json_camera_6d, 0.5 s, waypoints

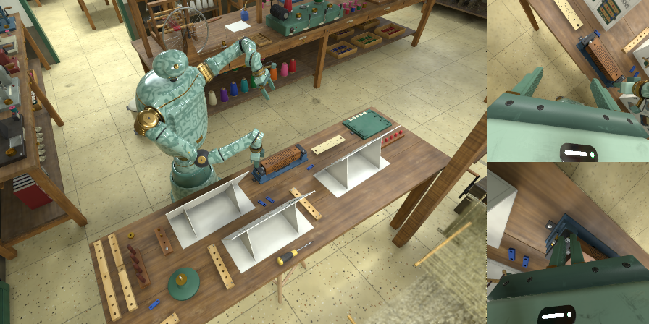R 74 13 1584, 7 67 74, 16 -74 65, 10. L 150 -387 1577, 48 70 52, -35 70 -62, 92. Base. Camera 1279, -6 -67 -74
{"right": {"position": [0.074, 0.013, 1.584], "rotation": [-0.985, -0.077, 0.156, 0.161, -0.743, 0.650], "gripper": 0.010}, "left": {"position": [0.150, -0.387, 1.577], "rotation": [0.803, -0.116, -0.585, -0.349, 0.704, -0.618], "gripper": 0.092}, "base": [0.000, 0.000, 0.000]}

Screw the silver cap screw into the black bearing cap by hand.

{"right": {"position": [0.074, 0.013, 1.584], "rotation": [-0.790, -0.419, 0.447, 0.609, -0.614, 0.502], "gripper": 0.025}, "left": {"position": [0.149, -0.387, 1.577], "rotation": [0.802, -0.116, -0.585, -0.349, 0.704, -0.618], "gripper": 0.092}, "base": [0.000, 0.000, 0.000]}
